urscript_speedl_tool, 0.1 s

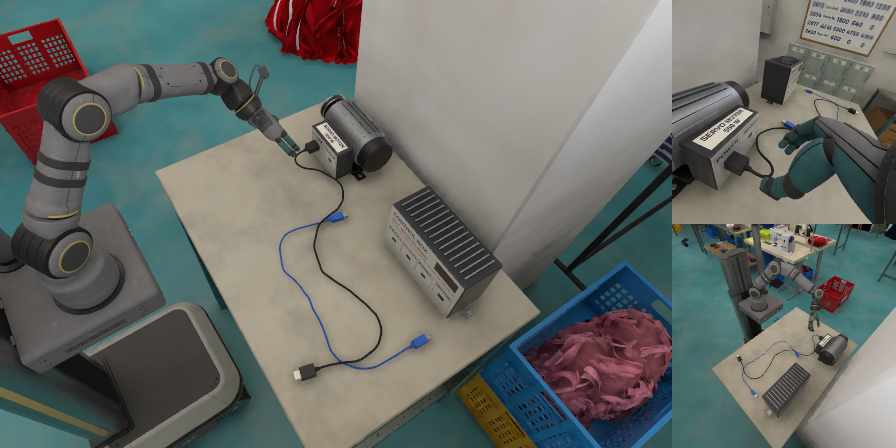R -83 822 762, 44 86 26, 50 1 -87, 44, tips 13 11 104, 17 67 105, 3 68 105. Base. Camera 925, 3 84 54, 100 -3 0

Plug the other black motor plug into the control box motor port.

speedl(in_tool([0.000, 0.000, 0.000, 0.00, 0.00, 0.00]), a=5)
rq_move(116)
set_thumb([0.000, 0.000, 0.000])
set_index([0.000, 0.000, 0.000])
set_middle([0.000, 0.000, 0.000])
set_base([0.000, 0.000, 0.00])
